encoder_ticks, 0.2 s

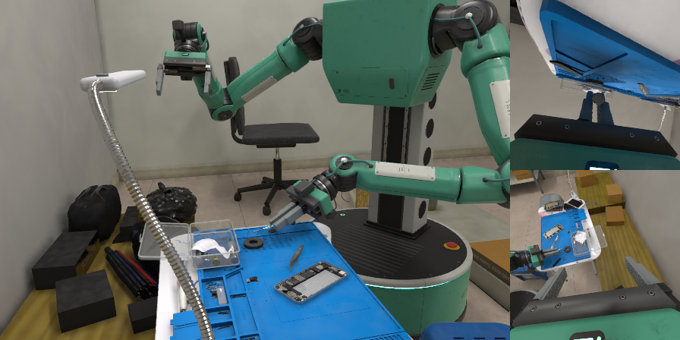R joints 34 47 -11 118 -108 83 -11, 594 -278 328, 53 50 -68, 73 -68 8, 110. L joints 23 27 -62 107 -21 -52 -114, 585 33 43, 86 -28 -42, 29 96 -5, 9. Torso joints 387. Camera 1198 578 410, -68 -68 -28, -70 71 -3
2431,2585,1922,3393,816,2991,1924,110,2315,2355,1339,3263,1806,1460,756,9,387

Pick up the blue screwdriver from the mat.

2431,2585,1923,3393,816,2991,1924,110,2299,2325,1401,3300,1866,1387,822,0,387
